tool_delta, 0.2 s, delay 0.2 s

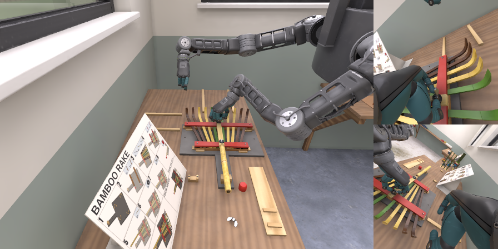R -6 469 1091, 0 100 0, -4 0 -100, 25, tips 16 19 106, 16 75 108, 6 43 74, -10 40 66. L 163 605 983, 0 100 0, 92 0 40, 7, tips 17 -31 107, 18 -63 107, 6 -44 74, -10 -40 66. Base. Camera 650, 0 54 84, 100 0 0

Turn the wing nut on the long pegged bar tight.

R500500500500500500501t500500500i500500500m500500500r500500500 L500498500500500585500t499500499i500500500m500500500r500500500 B500500500
